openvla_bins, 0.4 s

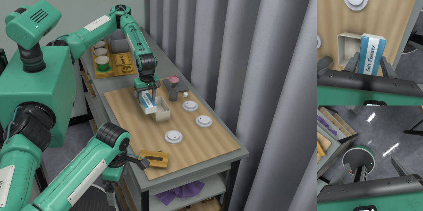R -127 250 997, -2 78 63, -19 61 -77, 110. L -56 -26 1524, -1 78 63, -93 22 -30, 56. Base. Camera 1080, 1 -78 -63

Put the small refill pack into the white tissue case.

128 128 128 128 128 128 255 166 109 163 128 130 130 125 128 128 128
